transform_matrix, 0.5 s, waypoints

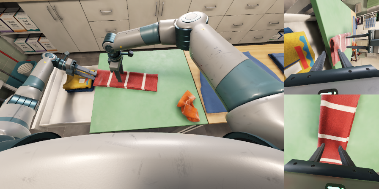R 564 145 856, 0 0 -100, -99 11 0, 60. L 584 343 832, -9 -86 -50, -5 -50 87, 52. Base. Head 0 63. Camera 119 3 1467, 45 0 -89, 0 -100 0
right matrix: -0.107 -0.994 -0.003 0.564 -0.994 0.107 0.000 0.145 0.000 0.003 -1.000 0.856; gripper: 0.060
left matrix: 0.994 -0.053 -0.093 0.584 -0.107 -0.498 -0.860 0.343 -0.001 0.865 -0.501 0.832; gripper: 0.052
base: 0.000 0.000 0.000
head: -0.001 1.101

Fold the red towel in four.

right matrix: -0.108 -0.994 -0.002 0.564 -0.994 0.108 0.001 0.146 -0.001 0.002 -1.000 0.849
left matrix: 0.994 -0.053 -0.093 0.583 -0.107 -0.498 -0.860 0.338 -0.001 0.865 -0.501 0.832
